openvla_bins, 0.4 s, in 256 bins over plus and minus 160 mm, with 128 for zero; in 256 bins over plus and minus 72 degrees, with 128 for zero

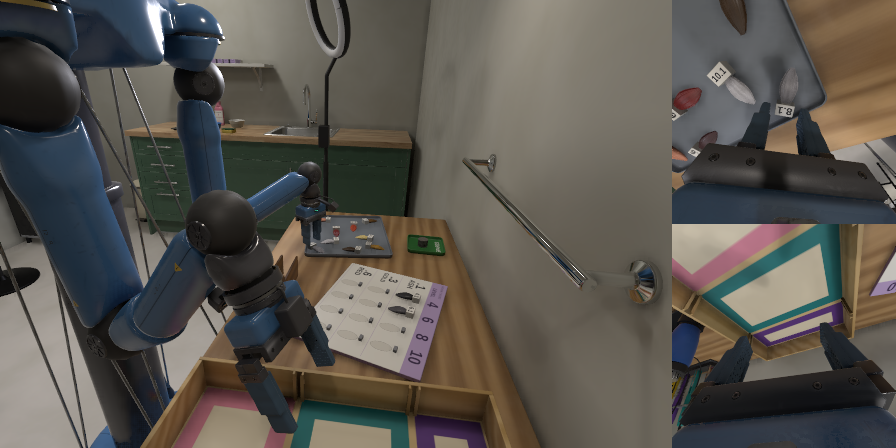R -39 200 422, 40 90 19, 40 -35 85, 94. L -82 48 1151, 0 91 40, -66 31 -69, 38. Base. Camera 540, 2 -92 -39

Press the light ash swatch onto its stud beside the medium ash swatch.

128 128 128 128 128 128 255 128 135 131 127 127 130 32 128 128 128
